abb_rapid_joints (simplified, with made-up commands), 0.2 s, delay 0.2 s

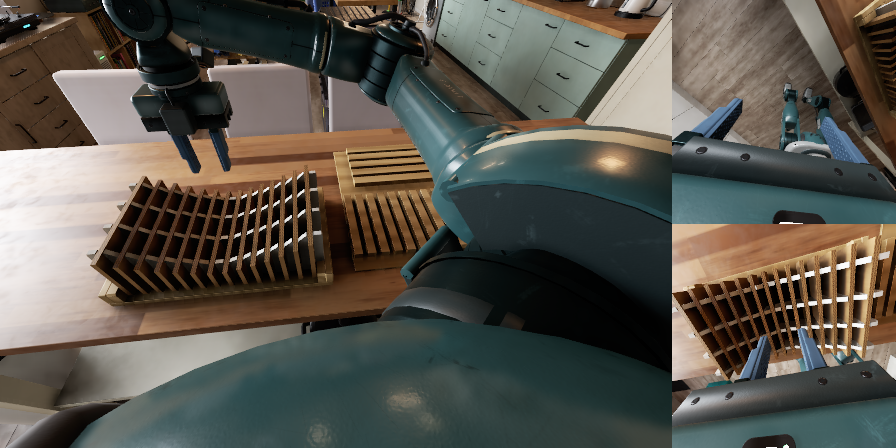R joints 93 37 -78 91 93 -103 94, 493 -173 201, 0 0 -100, -63 -77 0, 40. L joints 125 63 -91 123 121 -106 65, 318 243 294, 0 0 -100, 0 -100 0, 110. Torso joints 458. Base. Head -46 49. Camera 84 -56 468, 46 -47 -75, -72 -70 0
T_ROB_R: MoveAbsJ [93.3,37.0,-78.2,91.3,92.9,-103.5,94.1], v10, fine, tool0;
T_ROB_R: g_MoveTo 39.7;
T_ROB_L: MoveAbsJ [125.3,62.6,-90.9,123.0,121.1,-105.7,64.8], v10, fine, tool0;
T_ROB_L: g_MoveTo 110.0;
Set_torso [457.7];
Set_base [0.0,0.0,0.0];
Set_head [-45.7,48.8];

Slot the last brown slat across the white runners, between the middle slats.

T_ROB_R: MoveAbsJ [93.6,36.8,-77.7,90.5,93.0,-104.3,93.6], v20, fine, tool0;
T_ROB_L: MoveAbsJ [125.0,62.8,-91.1,123.5,120.7,-105.3,64.7], v10, fine, tool0;
Set_torso [461.3];
